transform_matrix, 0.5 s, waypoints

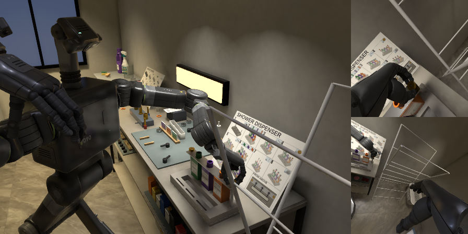R 322 -344 548, 0 0 -100, 89 45 0, 96, tips 15 -12 123, 21 106 124, 4 106 125, -13 107 122, -28 104 102. L 517 199 156, 0 0 -100, -82 -58 -1, 19, tips 15 -30 124, 23 -65 125, 6 -64 125, -10 -40 65, -21 -39 58. Base. Camera 713 -606 736, -43 82 -37, 89 46 -2
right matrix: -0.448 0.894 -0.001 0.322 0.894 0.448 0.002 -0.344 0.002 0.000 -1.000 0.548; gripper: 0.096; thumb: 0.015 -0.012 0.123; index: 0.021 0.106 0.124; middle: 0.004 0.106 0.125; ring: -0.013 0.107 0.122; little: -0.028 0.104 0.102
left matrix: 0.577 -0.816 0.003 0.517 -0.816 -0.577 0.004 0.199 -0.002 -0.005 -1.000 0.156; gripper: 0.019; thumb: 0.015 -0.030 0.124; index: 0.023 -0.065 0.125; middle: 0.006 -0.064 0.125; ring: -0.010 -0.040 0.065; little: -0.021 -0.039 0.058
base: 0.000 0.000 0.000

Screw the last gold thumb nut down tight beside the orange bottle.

right matrix: -0.448 0.894 -0.001 0.322 0.894 0.448 0.001 -0.343 0.001 0.000 -1.000 0.548
left matrix: -0.115 -0.993 0.004 0.517 -0.993 0.115 0.008 0.201 -0.008 -0.003 -1.000 0.155; gripper: 0.003; thumb: 0.017 -0.051 0.118; index: 0.023 -0.056 0.123; middle: 0.006 -0.054 0.122; ring: -0.009 -0.040 0.059; little: -0.020 -0.039 0.053
